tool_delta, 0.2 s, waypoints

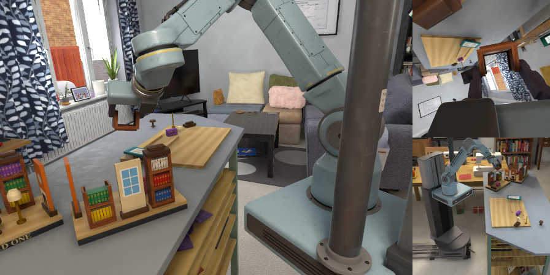R -165 149 649, -40 71 58, -90 -18 -40, 56. Camera 393, -1 32 95, 100 4 0

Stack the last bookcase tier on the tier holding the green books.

R530534491503494487496
